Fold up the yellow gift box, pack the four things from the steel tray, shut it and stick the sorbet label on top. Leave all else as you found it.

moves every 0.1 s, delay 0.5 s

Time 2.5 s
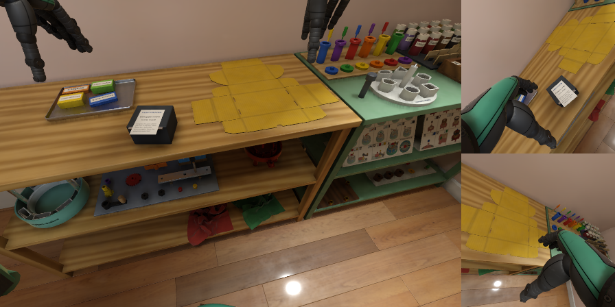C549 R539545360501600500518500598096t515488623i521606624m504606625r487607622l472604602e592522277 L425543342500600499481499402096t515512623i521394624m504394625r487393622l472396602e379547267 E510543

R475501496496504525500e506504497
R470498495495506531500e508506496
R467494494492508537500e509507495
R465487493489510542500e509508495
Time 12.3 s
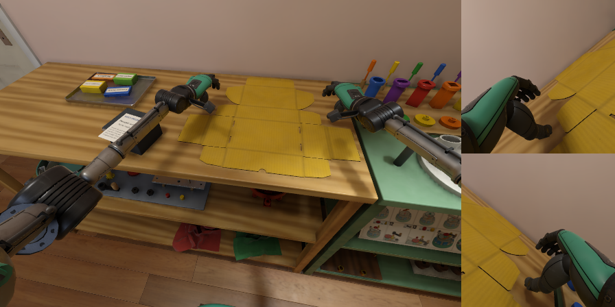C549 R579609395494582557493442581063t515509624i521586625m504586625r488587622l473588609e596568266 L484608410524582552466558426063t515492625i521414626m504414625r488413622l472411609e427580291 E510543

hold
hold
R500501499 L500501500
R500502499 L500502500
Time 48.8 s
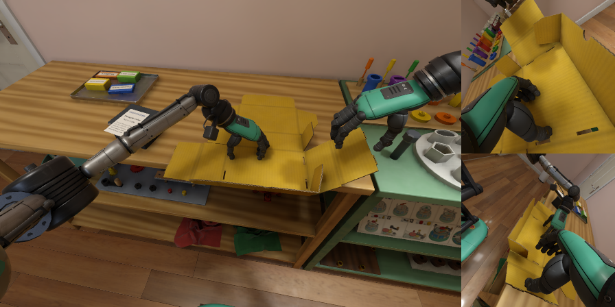C549 R565582325500600500402500519062t515508624i521586626m504586625r488587621l473588609e618548249 L511617349500600500400500500064t515494624i520414625m504416625r488413622l472411609e426576295 E510543

R475544513504499500500 L477498527501496498500
R482550510504499500500 L477501528500496498500
R489554506505499499500 L477502528500495499500
R493551502e495517497 L478502526501495499500
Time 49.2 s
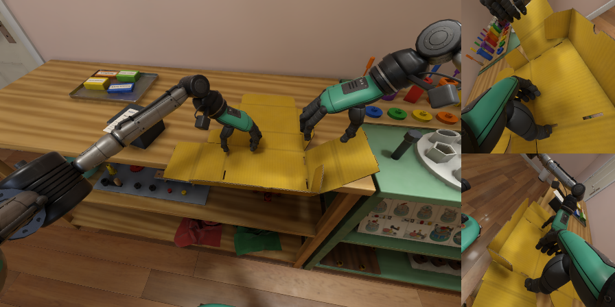C549 R547586335502600505402501517063t515508624i521586626m504586625r488587621l473588609e610550260 L504613355502600499400502493062t515492624i521415625m504415625r488413622l472411609e424573295 E510543

R497536499503500500500 L486502516
R500518500502500500500
R501509500 L500500500500500500500
R500509499
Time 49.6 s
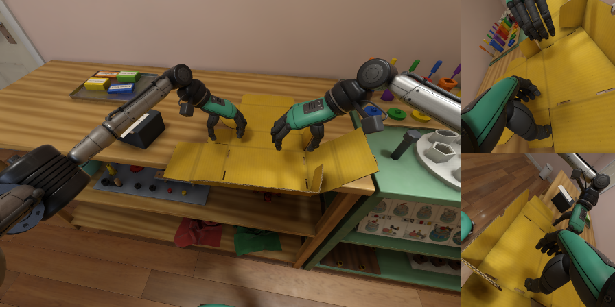C549 R537604341503599510401501516063t515508624i521586626m504586625r488587621l473588609e604558264 L494612367505600499401505487063t515492624i521414625m504415625r488413622l472411609e425571297 E510543

R500510499
R500512499
R501513500
Ri501503500
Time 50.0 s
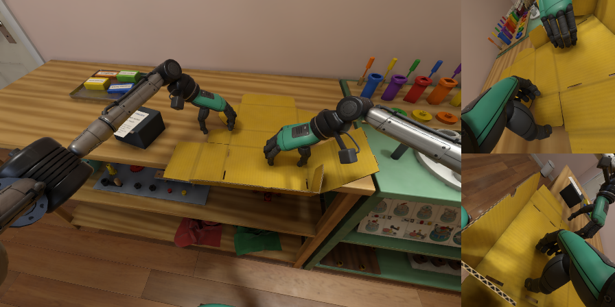C549 R536617341503599513401501516063t515508624i521586626m504586625r488587621l473588609e603561263 L490612373506600500401506484063t515492624i521414625m504415625r488413622l472411609e425570298 E510543

hold
hold
Rt501500500i501504500
Ri501504501
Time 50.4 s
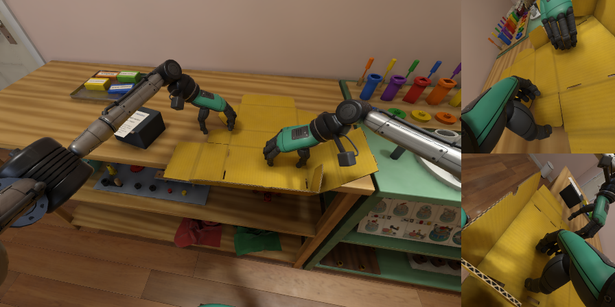C549 R535617342501599514401499516062t515508624i520584625m504586625r488587621l473588609e603562263 L489612373506600500402506484063t515492624i521414625m504415625r488413622l472411609e425570298 E510543

L501502503
Ri501505501
Rt500499501
Ri501506501
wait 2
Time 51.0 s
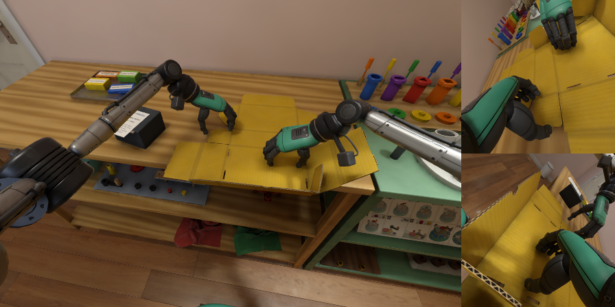C549 R535617342501599514401499516062t515508624i521584625m504586625r488587621l473588609e603562264 L490612374506600500402506484063t515492624i521414625m504415625r488413622l472411609e426570299 E510543

Ri501507500 L500501502
R501515499499500498500
Rt500498499i501508500
hold
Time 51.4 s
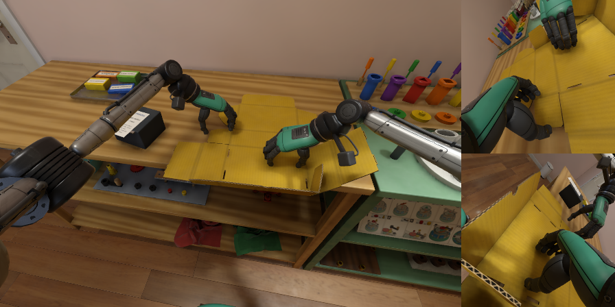C549 R535617342501599514401499516061t515508625i521584626m504586625r488587621l473588609e603562264 L490613374506600500401506484063t515492624i521414625m504415625r488413622l472411609e426570299 E510543

Ri502509500
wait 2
R501515499499500498500i502510499
R501516499499500499500
Ri501510499
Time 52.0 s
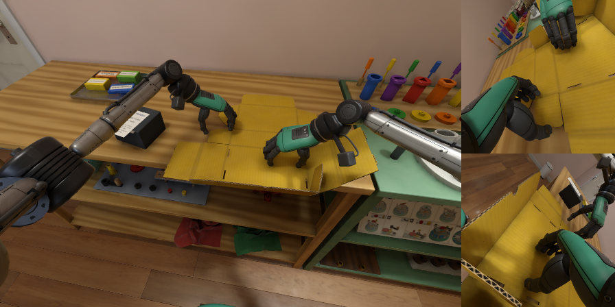C549 R535617342501599515401498516062t515508624i521584626m504586625r488587621l473588609e603563263 L490613374506600500401506484063t515492624i521414625m504415625r488413622l472411609e426570299 E510543

Rt501499501
R502515499499499500500i500503500
Ri500502500
Ri500501501
Ri500500501
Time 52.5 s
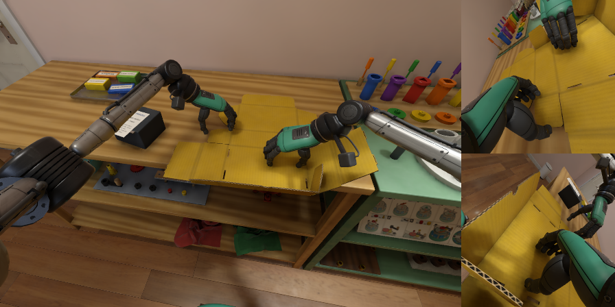C549 R536617342501599515401498516066t514507624i522590625m504586625r488587621l473588609e603563263 L490612374506600500402506484063t515492624i521414625m504415625r488413622l472411609e426570299 E510543

Ri500500501
Rt502500501i500499500 Lt500501500i500499500
Lt500504501i499495501m500509498r500506499l500501501
Ri500498500 Lt500511501i497488501m500527484r500523492l502516501
Ri500498500 Lt500516499i495485499m502540461r502543470l506541490
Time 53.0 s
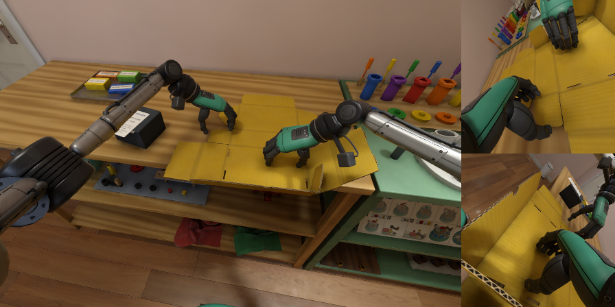C549 R535617342501599515401499515066t514507624i521590625m504586625r488587621l473588609e603563263 L490613374506600500402506484063t515492624i521414625m504415625r488413622l472411609e426570299 E510543

Ri500497500 Lt500515498i495486497m502531455r502539453l507548467
Rt503501500 Lt500510498m502515466r502523458l504532452
Rt503502500i500496500 Li499496499m500501486r501506476l501510462
Ri500495501 Lm500500495l500500483
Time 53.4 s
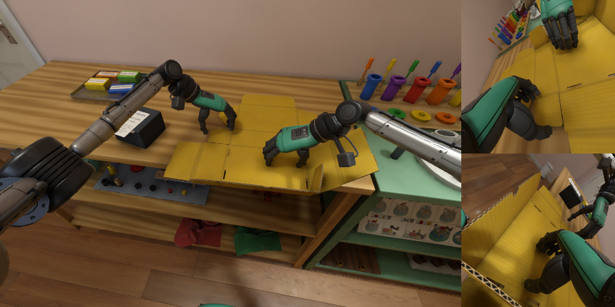C549 R535617342501599515401499515066t514506625i521589625m504586625r488587621l473588609e603563264 L490612374506600500402506484065t515497625i520408626m504425622r488421620l473414610e426570299 E510543

Lm500500498l500499495
Rt503503501i500494501 Lt500495501i500501500r500499496l501500497
Ri500496501 L499501502t500489502i500506502
Rt501506500i500496500m500499500 L496501503t500486501i500511501
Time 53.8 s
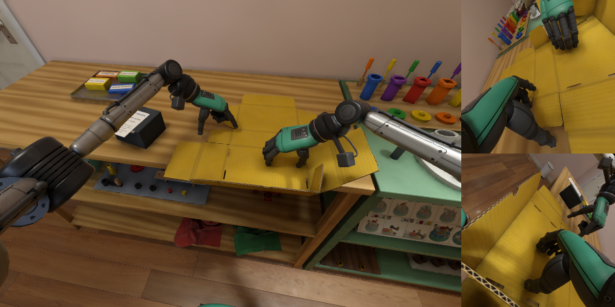C549 R535617342501599515401499515066t514506624i521589625m504586625r488587621l473588609e603563264 L490612374506600500402506484072t515512623i515394623m506456576r490460572l479462566e426570299 E510543

Rt501510500i500495500m500498500 L495501503t500488498i500515499
Rt501515499i500492500m500496500 L495501503t500490493i500512496
Rt501516499i500491500 L495502503t500489486i500511489
Rt501513500m500499500 L495504503t501489485i501511484
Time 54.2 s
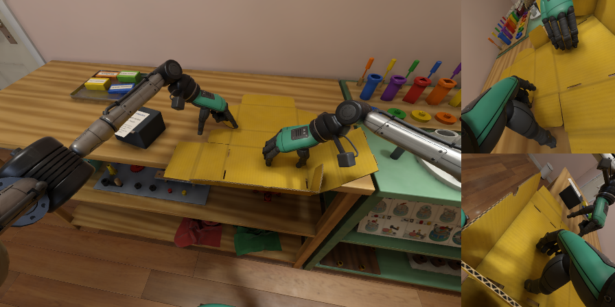C549 R535617342501599515401499515066t514506624i521589626m504586625r488587621l473588609e603563264 L490612374506600500402506484066t515507624i515396624m506456575r490460567l479461560e426570299 E510543

Rt501509500i500492500m500501500 L496505503500500499500t501491495i500506497m500500499r500500499
Rt501506500i500493500m500502500 L497506503t499501500i499499499
Rt501504500i500494500m500502500 L498507503t500499497i500502496
Rt501504500m500502500 L499507503t500494496i501509495m500500499r500500499l500500499
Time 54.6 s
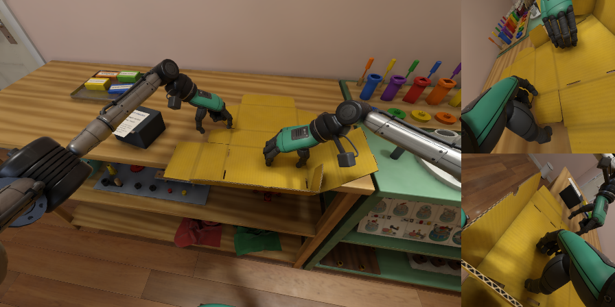C549 R535617342501599515401499515064t514508624i521590625m504582625r488587621l473588609e603563264 L487612374506600500402506484041t515491618i515414621m506456575r490460567l479461560e425569299 E510543

R503515500t501503501i500496501 L500507502t501484495i503516494m500500497r500500497l500500498
L500508502t500501498i500499498m500500501r500500501l500500501
Rt501503501 L500508502500501500500t500504499i500497498r500500501l500500501
L501508502t500509499i499491499
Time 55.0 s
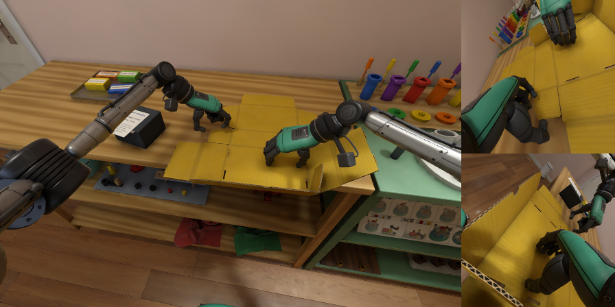C549 R535617342501599515401499516064t514507624i521589625m504584625r488587621l473588609e603563263 L486614375507600501402507484033t516486612i515420613m506456574r490460566l479461559e425570298 E510543

Rt501504500i500496500 L501509502
Rt501506500i500495500 L501511502
Rt501507500m500499500 L501512502
Rt501505500 L501512502
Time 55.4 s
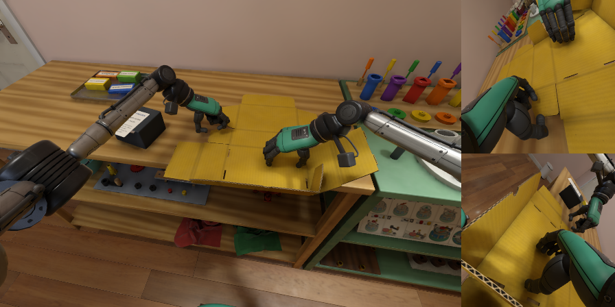C549 R535617342501599515401499515065t514507624i521588625m504585625r488587621l473588609e603563264 L485617375507600501402507484024t516480607i516426608m506456574r490460566l479461559e425571298 E510543

Rt501504500i500496500m499500500 L501509502
Rm500501500 L501505502
Rt501503501
Ri500496501
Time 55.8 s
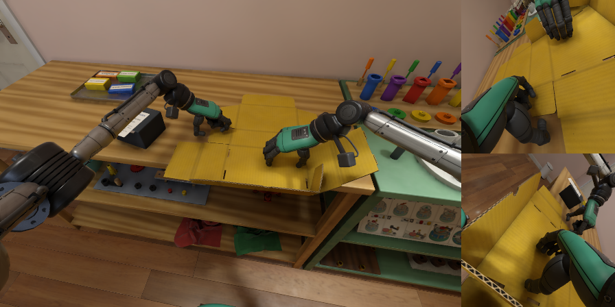C549 R535617342501599515401499515065t514507624i521589625m504585625r488587621l473588609e603563264 L485620375507600501401507485030t516484607i516422607m506456574r490460566l479461560e426572298 E510543

R503516500t501502501 L501504502500500500500
L503504502t499501500
Rt501503500 L505504501
Rt502505500i500496500 L507504501
Rt502506500i500495500m500499500 L507504501
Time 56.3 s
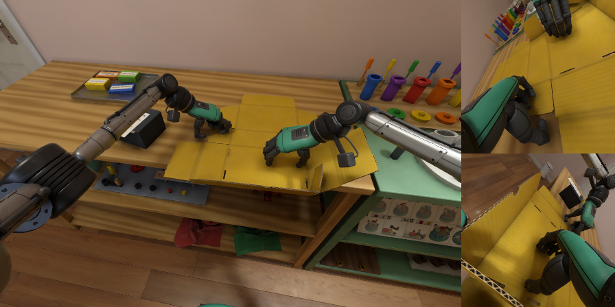C549 R535617342501599515401499515065t514507624i521589625m504585625r488587621l473588609e603563264 L486622375507600501401507484029t516484607i516422607m506456574r490460566l479461560e427572298 E510543

L508504501
Rt501505500i500496500 L508504501
Rt501504501m500501500 L508504501t501500500
Rt501503501 L508504501
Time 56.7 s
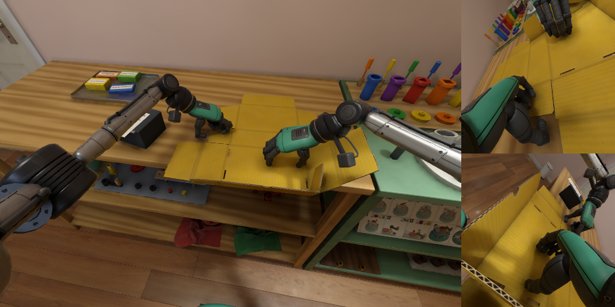C549 R535617342501599515401498515065t514507624i520588625m504585625r488587621l473588609e603563264 L487622375507600502401507484030t515484607i516422607m506456574r490460566l479461560e427572298 E510543

Ri501497501 L500503502
Lt502498500
hold
hold
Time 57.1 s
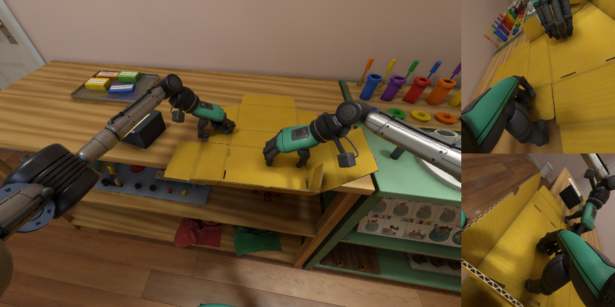C549 R536618342501599515401499515065t514507624i520588625m504585625r488587621l473588609e603563264 L489622375506600502401507484031t515485607i516422607m506456574r490460566l479461560e428572298 E510543

hold
hold
Rt501506500i500495500m500499500 L503504501t502500500
Rt501507500 L505504500499500500500
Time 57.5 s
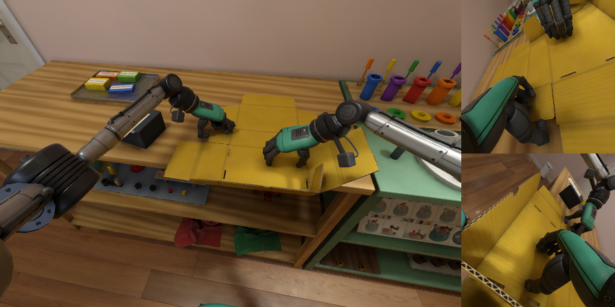C549 R535617342501599515401499516065t514507624i521588625m504586625r488587621l473588609e603563264 L488622375507600502401507485030t516484607i516422607m506456574r490460566l479461560e428572298 E510543

Ri500494500 L505501500
Ri500495500 L505497500
Rt501505500 L506492501
Ri500496500 L506488501
Rt501504501i500497501m500501500 L508485501t502497498
L511484500
Rt501503501 L515483500
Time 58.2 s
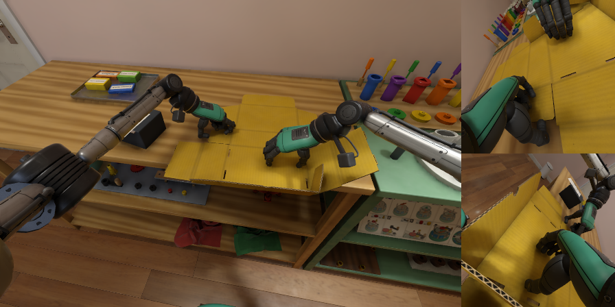C549 R536617342501599515401499515065t514506624i521588625m504585625r488587621l473588609e604563263 L489621374506600501401507485031t515485607i516422607m506456574r490460566l479461560e428572298 E510543

L518484499t502496498
Rt501507500i500496500m500499500 L521486499499500499500
Rt502511500i500495500m500498500 L521491499
Ri500494500 L517497499
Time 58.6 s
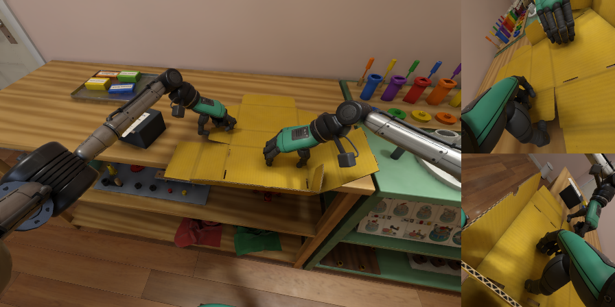C549 R536617342501599515401499515065t514506624i521588625m504585625r488587621l473588609e604563263 L490616374506600501401507485031t516486608i516422607m506456574r490460566l479461560e427571298 E510543

Rt502510500i501494500 L511504500
Rt502507500i501495500
Rt502506500i501495500m500501500
Rt502504501i501496501 L506508501t501500500
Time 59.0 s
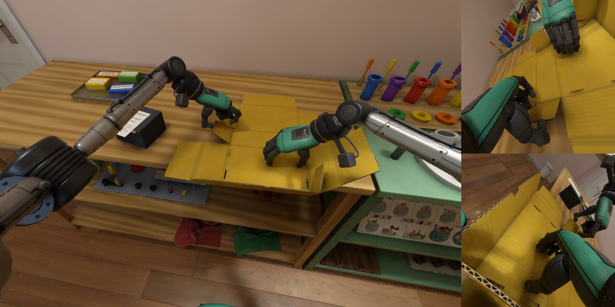C549 R536617342501599515401499515065t514506624i520587625m504585625r488587621l473588609e604563264 L494608374507600501401507484030t516484607i516422607m506456574r490460566l479461560e429569300 E510543

Rt502504501 L512505500
Rt501503501m500501500 L519502499t501501500
Ri500497500 L523503499
Rt501505500i500496500 L520504499t500502500
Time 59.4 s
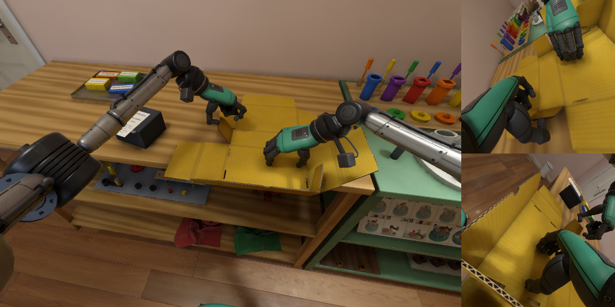C549 R536618342501599515401499516064t514507624i520588625m504584625r488587621l473588609e604563264 L497606373507600501401507484028t517482606i516422607m506456574r490460566l479461560e430569301 E510543

Rt502507500i500495500m500499500 L506500501
Rt502507500 L489496504500500499500t500503501
Rt502506500 L470500507501499494500
Rt501504500i500495500m500501500 L459509508502499488500t500501500
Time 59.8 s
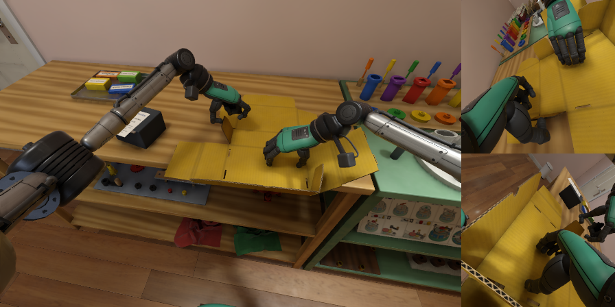C549 R536617342501599515401499516065t513507624i520588625m504585625r488587621l473588609e604563264 L502604373507600501401507484028t517482606i516422607m506456574r490460566l479461560e432568301 E510543

L455526508502500485500t499500500
Rt501503501i500496501 L460537507502500484500
L478539504502500485500
Rt501503501 L497533502502500488500
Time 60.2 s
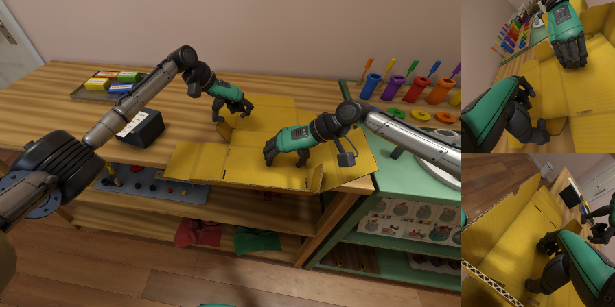C549 R535617342501599515401499515064t514508624i521589625m504584625r488587621l473588609e603563263 L498603373509600501402510484030t517484607i516422607m506456574r490460566l479461560e428569300 E510543

L513520500501500493500
Rt501505500i500496500 L520508499
Rt502507500i500495500m500499500 L518499500499500502500e501498502
L515493500499500504500e499495504
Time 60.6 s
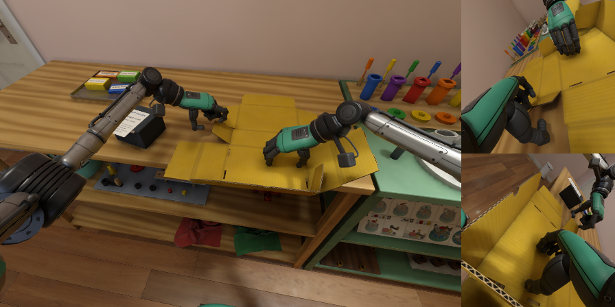C549 R536617342501599515401499515065t514506624i520588625m504585625r488587621l473588609e604563263 L484615375531595504406532485030t516484607i516422607m506456574r490460566l479461560e422576293 E510543

Rt502506500 L513489501499500507500
Rt501505500i500496500 L514489501498500509500
Rt501504500m500501500 L517492502498500510500
Rt501503501 L519494503498500511500
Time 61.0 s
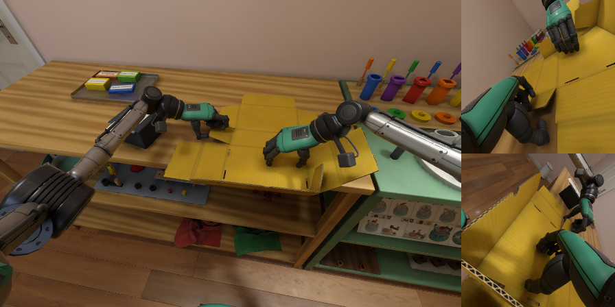C549 R535617342501599515401499515065t514507624i520588625m504585625r488587621l473588609e603563264 L489618374536593505408537485030t515484607i516422607m506456574r490460566l479461560e425579293 E510543

Ri501497501 L519495502497500512500
L517495501497500512500
Rt501503501 L518494500498500509500
L520494500499500506500
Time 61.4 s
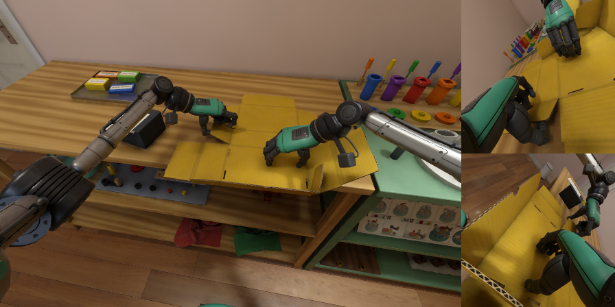C549 R536618342501599515401499515065t514507624i520589625m504585625r488587621l473588609e603563264 L495614373525597504405526485030t516484607i516422607m506456574r490460566l479461560e426575295 E510543

Rt501505500i500496500 L521497499
Rt501506500i500495500m500499500 L521499499
Rt501508500 L521503499
Rt501507500 L520505499
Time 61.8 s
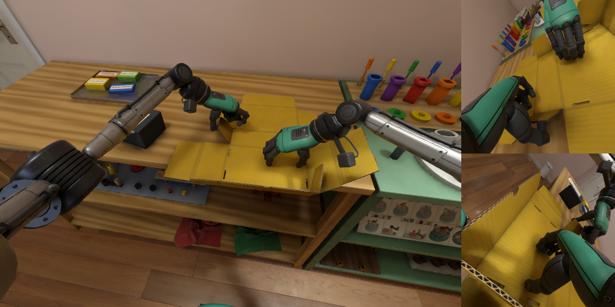C549 R535617342501599515401499515065t514507624i521588625m504585625r488587621l473588609e603563264 L501611373510600501402510484030t516484607i516422607m506456574r490460566l479461560e432571300 E510543

Rt501505500i500496500 L519508500t501499500
Rm500501500 L517510500
Rt501503501 L514511500
Ri500496501 L511512500
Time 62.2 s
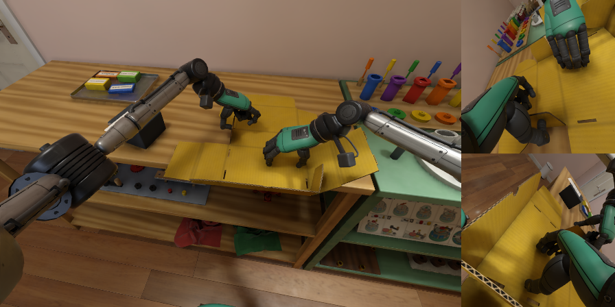C549 R535617342501599515401499515065t514507624i521588625m504585625r488587621l473588609e603563264 L509610372507600501402507484030t516484607i516422607m506456574r490460566l479461560e437570301 E510543

L509512501
Rt501503500 L508512501
L505509501
Rt501506500i500496500m500499500
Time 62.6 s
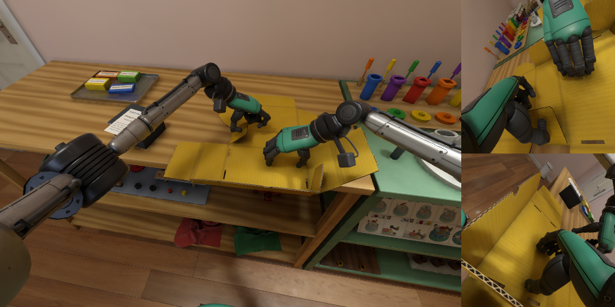C549 R535618342501599515401499515065t514507624i521589625m504585625r488587621l473588609e603563263 L516613371508600501402508484029t516484607i516422607m506456574r490460566l479461560e441570301 E510543

hold
Rt501504501 Lt500501499
Ri500496501m500501500
Rt501503501m500501500 L501502503
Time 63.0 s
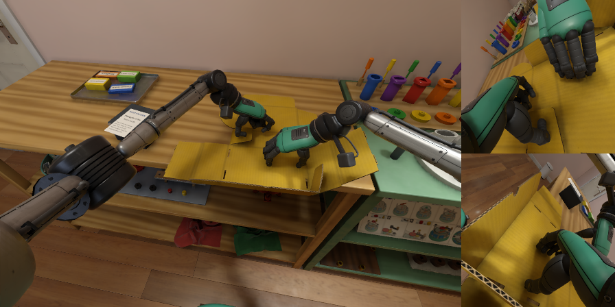C549 R535617342501599515401498515065t514506624i521588625m504585625r488587621l473588609e603563263 L519617370507600501402507484029t516484607i516422607m506456574r490460566l479461560e444571301 E510543

Ri500497500 L495493502499498501500t499501500
L485477501499494501500
Rt501506500i500495500m500499500 L476465498500491501500
L472464493499490501500e460496496
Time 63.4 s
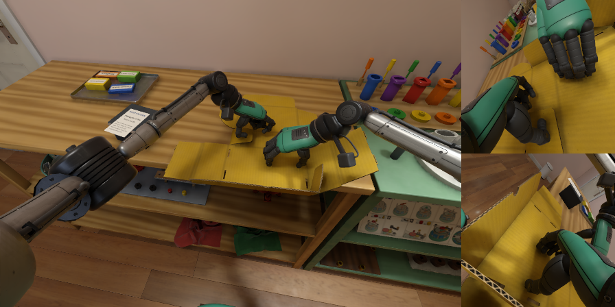C549 R535617342501599515401499515065t514507624i520588625m504585625r488587621l473588609e603563264 L519617370508600501402508484029t516483607i516422607m506456574r490460566l479461560e444571301 E510543

Rt501505500i500496501 L471466487499490501500
L470470481499490502500
Rt501503501m500501500 L470475476499490502500
Ri501497500 L471479472498490501500
